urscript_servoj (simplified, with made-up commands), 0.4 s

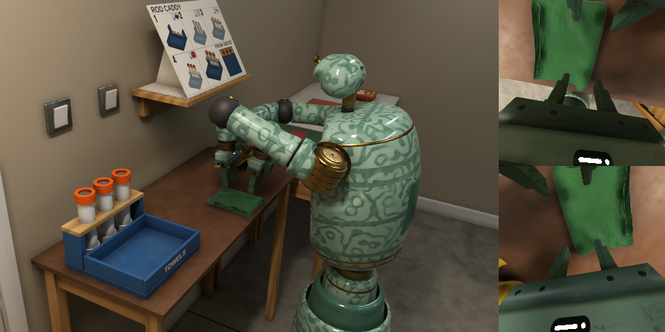R joints 95 11 -87 85 -127 112 37, 489 -2 60, -11 2 -99, 0 100 2, 47. L joints 124 6 -115 118 113 -75 129, 388 -3 64, 14 1 -99, 0 -100 -1, 46. Torso joints 243. Base. Camera -171 1324 805, 37 -83 -42, -90 -43 7
right: servoj([1.6652, 0.1948, -1.5243, 1.4920, -2.2130, 1.9528, 0.6541])
right: rq_move(146)
left: servoj([2.1608, 0.1102, -2.0072, 2.0531, 1.9697, -1.3127, 2.2494])
left: rq_move(148)
set_torso([0.243])
set_base([0.000, 0.000, 0.0000])

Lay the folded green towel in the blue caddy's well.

right: servoj([1.6658, 0.2185, -1.5249, 1.5075, -2.2047, 1.9549, 0.6442])
left: servoj([2.1598, 0.0786, -2.0012, 2.0252, 1.9850, -1.3175, 2.2521])
set_base([0.000, 0.000, -0.0001])
